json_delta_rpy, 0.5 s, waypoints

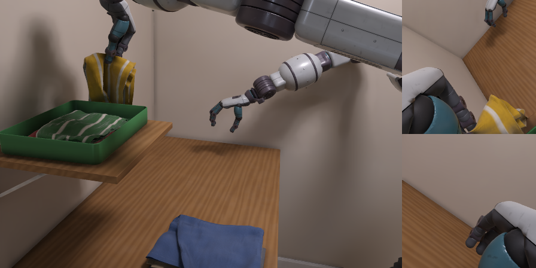R 697 -538 176, 26 1 -96, 96 6 26, 70, tips 21 13 153, 30 103 154, 6 103 154. L 950 27 530, 30 19 -94, -3 98 19, 0, tips 21 -44 154, 30 -64 155, 6 -63 156. Base. Camera 468 974 669, 20 -92 -33, -97 -23 4

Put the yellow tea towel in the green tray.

{"right": {"position": {"x": 0.1, "y": -0.3, "z": -0.1}, "grip": 0.59, "thumb": {"thumb_x": 0.1, "thumb_y": 0.6, "thumb_z": 0.0}, "index": {"index_x": 0.0, "index_y": 0.2, "index_z": 0.0}, "middle": {"middle_x": 0.0, "middle_y": 0.4, "middle_z": 0.0}}, "left": {"position": {"x": -8.9, "y": 103.2, "z": -19.4}, "rotation": {"roll": -19.0, "pitch": 0.3, "yaw": -0.2}, "thumb": {"thumb_x": 2.3, "thumb_y": -22.1, "thumb_z": -7.5}, "index": {"index_x": -0.6, "index_y": 14.3, "index_z": -5.7}, "middle": {"middle_x": 0.6, "middle_y": 8.0, "middle_z": -4.0}}}
